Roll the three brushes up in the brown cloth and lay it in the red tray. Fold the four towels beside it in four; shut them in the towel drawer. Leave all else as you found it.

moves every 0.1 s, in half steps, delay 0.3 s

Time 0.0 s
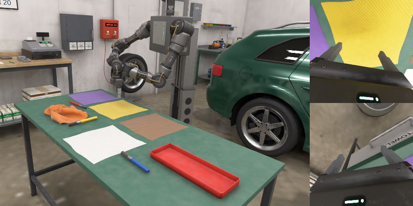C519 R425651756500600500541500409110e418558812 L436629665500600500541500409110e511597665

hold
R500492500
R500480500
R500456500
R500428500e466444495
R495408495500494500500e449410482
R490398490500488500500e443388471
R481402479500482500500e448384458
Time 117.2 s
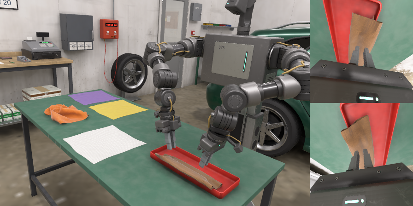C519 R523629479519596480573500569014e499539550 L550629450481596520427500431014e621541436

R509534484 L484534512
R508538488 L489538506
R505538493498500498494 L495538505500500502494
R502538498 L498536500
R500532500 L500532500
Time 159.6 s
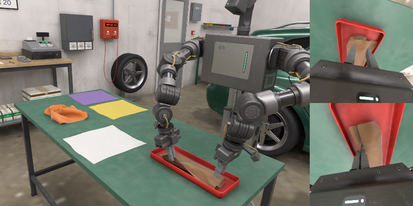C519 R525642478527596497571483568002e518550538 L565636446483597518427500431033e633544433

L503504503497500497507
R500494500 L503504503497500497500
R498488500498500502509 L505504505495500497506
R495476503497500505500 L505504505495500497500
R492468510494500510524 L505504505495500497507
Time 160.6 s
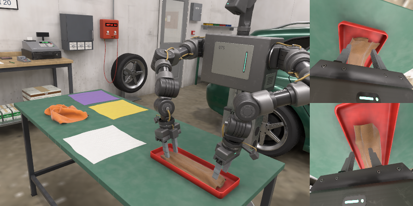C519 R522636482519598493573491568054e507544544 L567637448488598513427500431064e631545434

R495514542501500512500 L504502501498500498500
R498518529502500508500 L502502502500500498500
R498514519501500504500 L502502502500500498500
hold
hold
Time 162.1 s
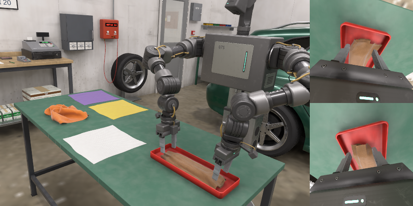C519 R521639494507600493572500569064e498543551 L568639449491599509427500431067e630545434

R500530500 L500532500497500497500
R502524500 L500524500
R500516500 L500514500
R500508500 L500508502
hold
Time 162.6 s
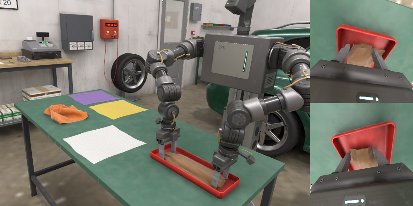C519 R520647493505600495572500569066e502548549 L568647449494600507427500431067e626549436

hold
hold
R500500500500500502491 L500502500500500500490
L500500500500500500490
L500500500500500500490
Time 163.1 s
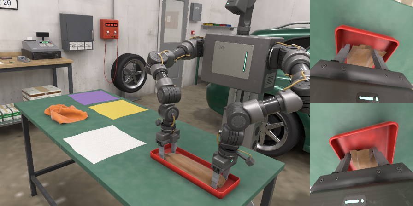C519 R520649493505600495573500569066e503550549 L568649450494600506427500431067e626551436

L502500500500500498503
hold
hold
hold
R500500500500500500490 L500502500500500500490
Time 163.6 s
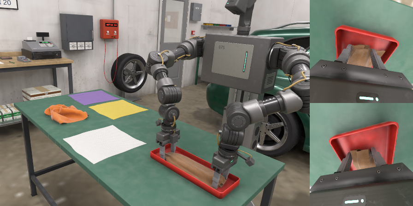C519 R520649493504600495573500569057e503550548 L569649450494600506427500431060e626551436

L500502500500500500490
R500500502
hold
hold
hold
R502500500500500500490 L500500500502500500491
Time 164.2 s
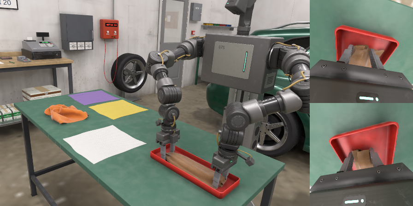C519 R520649493504600495572500569047e503550548 L569649449494600506427500431050e625551436

R502500500500500500490
hold
hold
L500502502500500500503
hold
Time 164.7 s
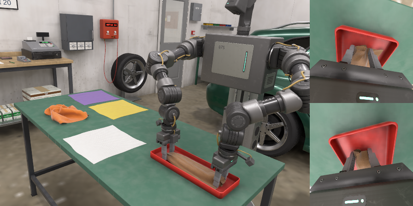C519 R521649494504600495572500569037e503550548 L568649449494600506427500431041e626551436

R500500500500500500490 L500502502500500500493
R500500500500500500490 L500502500500500500490
R500500500500500500503 L500500500500500500490
hold
hold
hold
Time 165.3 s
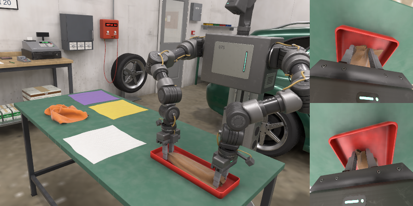C519 R521649494504600495572500569027e503550548 L568649450494600506427500431034e626551436

R500500502500500500490 L500502500500500500492
hold
L500500500500500500492
hold
hold
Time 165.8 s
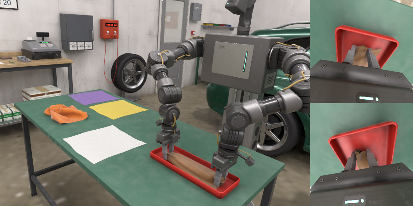C519 R521649494504600495572500569030e503550549 L568649450494600506427500431034e626551436

hold
R500500500500500500490 L500502500500500500492
R500500500500500500490
hold
hold
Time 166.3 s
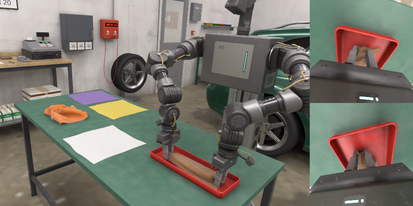C519 R521649494504600495572500569013e503550549 L568649449494600506427500431020e626551436

R500500502500500500495 L500502500500500500492
R500500502500500500495
R500500500500500500495
hold
R500500500
hold
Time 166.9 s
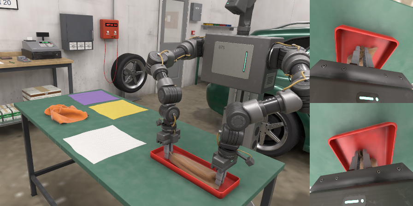C519 R521649494504600495572500569007e502550549 L568649449494600506427499431011e626551436

L502502502502500500503
hold
hold
hold
L500502500500500500497
hold
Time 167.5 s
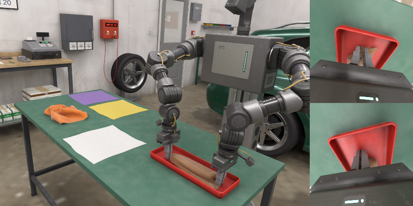C519 R521649494504600495572500569003e503550549 L568649450494600507427500431014e626551436

hold
L500502500500500498493
hold
L502502500500500500508
hold
L502502500500500500500
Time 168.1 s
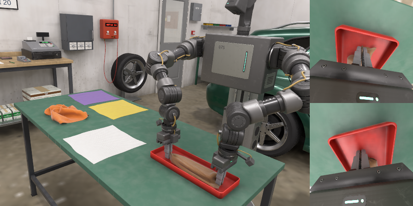C519 R521649494504600495572500569003e503550549 L568649450494600506427500431005e625551436

hold
hold
hold
hold
hold
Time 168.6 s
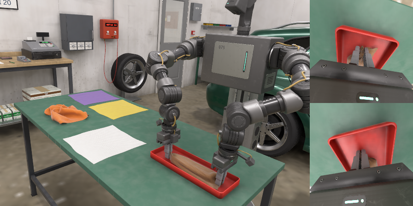C519 R521649494504600495572500569003e503550549 L569649450494600506427500431013e626551436

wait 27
L500502500500500500493
L500502500500500500493
L500502500500500500495
hold
hold
hold
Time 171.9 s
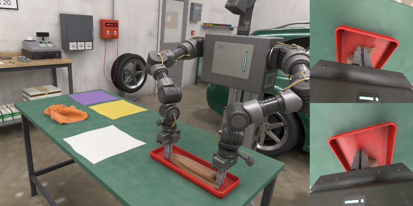C519 R521649494504600495572500569003e503550549 L568649450494600506427500431005e626551436

L500502500500500500490
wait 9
R500498502 L502500500
R502496502498500498500 L502498500
R503490503496500499500 L502492502500500502500
R506486507493500497500 L503488503501500504500
R506480511493500497500 L505482503501500506500
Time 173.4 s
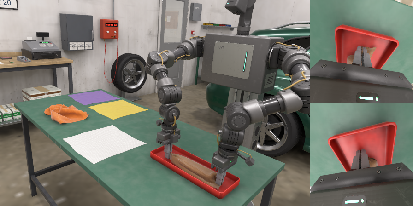C519 R521649494505600495572500569003e502550549 L568648450493600506427500431004e626551436

R509478512491500496500 L507478505502500508500
R509476512491500496500 L509474504504500509500
R511476512490500494500 L510474506506500509500
R513476512490500492500 L508474507508500509500
R511478512492500491500 L508476507508500509500
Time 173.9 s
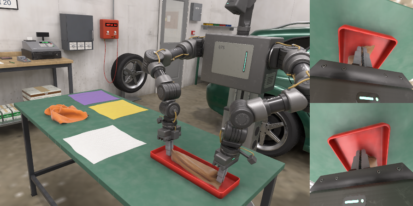C519 R522645496506599490573503569003e498548553 L569645450490599507428497431004e630549435

R511480512492500493500 L507480505508500509500e527488492
R508482510495500495500 L505484503508500507500
R508488509497500495500e487492515 L505490503
R503492505497498497500 L505494503
hold
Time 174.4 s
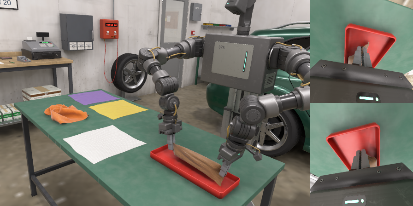C519 R525640498512598482573504569003e491547560 L571640451483598513428496431004e638547432

hold
hold
R500502500 L500502500
R500506500502502500500 L500504500500500498500
R500510502504502501500 L500510500499500494500
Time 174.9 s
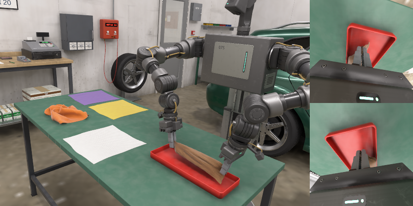C519 R526638499514597480572504569003e489546562 L572638452481597515428496431004e640546432

R500516502508500500500 L500516498498500490500
R498518500509500502500 L497518497497500488500
R497520497509500502500 L495518495498500490500
R495516495509500502500 L492514493498500492500
R494514491508500500500 L490514492499500494500
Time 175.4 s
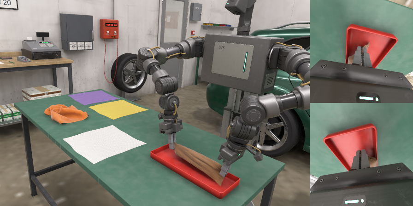C519 R526641499514598484573501569003e491547561 L572641452485598514428499431004e637547432

R490510490506500501500 L490512490499500494500
R489510488507500503500 L490512490499500494500
R487510488507500503500 L488510490497500495500
R489510488505500503500 L488510490497502495500
R489510488505500503500 L487510488497500497500
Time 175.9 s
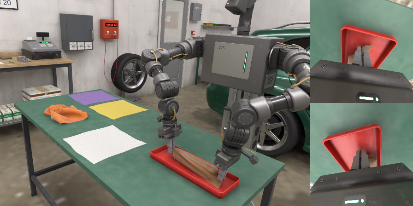C519 R524645497513599491573497569003e496548555 L569645450492599513428503431004e629548435

R489508488503500503500 L485510489497500497500
R489508488503500503500 L487508488
R487508488 L487508488498500498500
R490506490 L490506492
R492504493 L493504495
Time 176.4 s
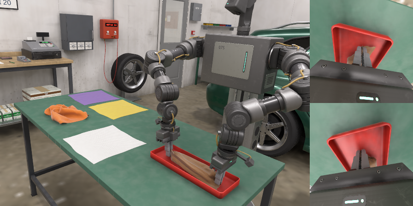C519 R522647495510599494573497569003e500549551 L566647447495599511428504431004e624549436

hold
L500500498
hold
hold
R498498500500500500515 L500498500500500500514
